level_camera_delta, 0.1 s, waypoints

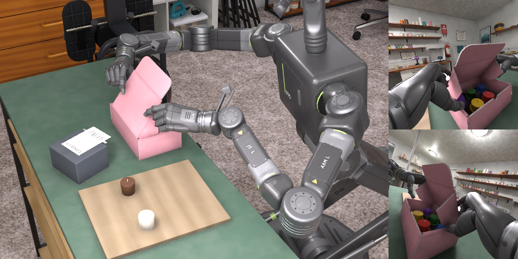R -205 890 1447, 15 65 -75, -25 -71 -66, 25, tips 17 23 124, 15 83 126, 6 44 72, -10 40 63, -21 39 57. L -95 876 1284, -60 62 51, 78 59 20, 50, tips 15 -2 124, 15 -91 125, 6 -43 74, -10 -40 66, -22 -39 60. Base. Camera 988, 0 58 82, 100 0 0

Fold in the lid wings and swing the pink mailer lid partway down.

R501506499502500500485t499509498i502484498m500500498r500500498l500500500 L497505505499501500499t500500500i500500500m500499499r500500500l501501500 B500501500
